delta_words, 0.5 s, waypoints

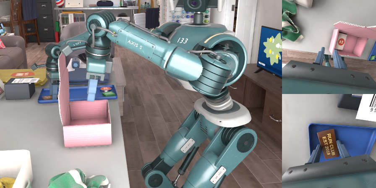R -410 468 1388, -9 99 -5, -46 0 89, 50. L -143 283 856, -20 96 18, -14 -21 97, 28. Base. Camera 485, 0 32 95, 100 0 0

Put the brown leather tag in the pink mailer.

R right 3 up 25 near 1 close 4 L right 0 B500500500
